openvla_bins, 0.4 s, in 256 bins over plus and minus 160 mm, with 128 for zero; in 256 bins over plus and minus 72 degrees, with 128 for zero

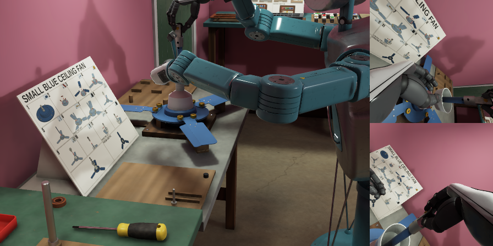R -21 -306 1553, -34 86 38, -94 -28 -18, 15, tips 15 29 124, 24 59 125, 6 59 126. L -44 -172 1459, 23 -35 91, 79 -48 -39, 17, tips 15 -31 124, 24 -63 125, 6 -63 126. Base. Camera 616, -2 -93 -36

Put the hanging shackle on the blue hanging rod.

128 140 133 128 128 128 0 128 128 128 128 128 128 128 128 128 128 128 128 128 128 128 43 128 128 128 128 128 128 128 128 128 128 128 128
